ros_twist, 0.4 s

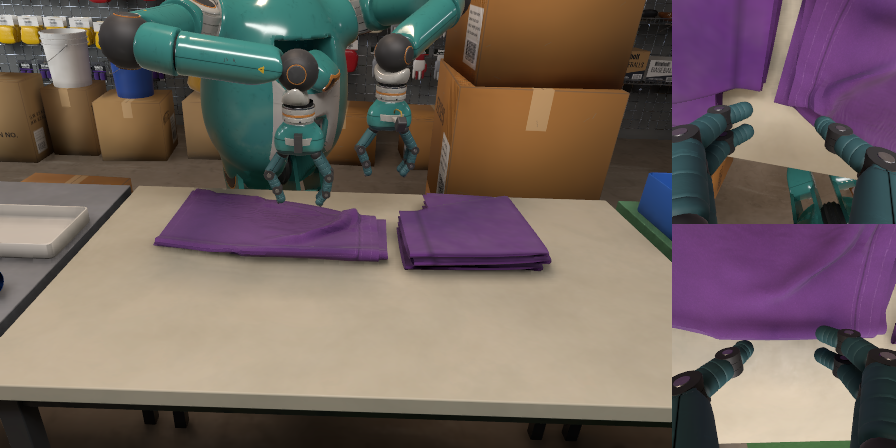R 462 -224 125, 1 1 -100, 56 83 1, 57, tips 0 -38 145, 12 37 147, -12 37 147. L 465 -16 141, 0 0 -100, -42 -91 0, 57, tips 0 38 145, 12 -36 146, -12 -36 146. Base. Camera 1245 -699 533, -72 52 -46, 57 82 3

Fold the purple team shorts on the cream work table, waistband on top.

right_twist: {linear: {x: 0.031, y: 0.013, z: -0.005}, angular: {x: 0.00, y: 0.00, z: 0.02}}
right_gripper: {position: 0.058}
right_thumb: {thumb_x: 0.000, thumb_y: 0.000, thumb_z: 0.000}
right_index: {index_x: 0.000, index_y: 0.000, index_z: 0.000}
right_middle: {middle_x: 0.000, middle_y: 0.000, middle_z: 0.000}
left_twist: {linear: {x: -0.025, y: 0.004, z: -0.004}, angular: {x: 0.01, y: 0.02, z: 0.72}}
left_gripper: {position: 0.058}
left_thumb: {thumb_x: 0.000, thumb_y: 0.000, thumb_z: 0.000}
left_index: {index_x: 0.000, index_y: 0.000, index_z: 0.000}
left_middle: {middle_x: 0.000, middle_y: 0.000, middle_z: 0.000}
cmd_vel: {linear: {x: 0.000, y: 0.000}, angular: {z: 0.000}}
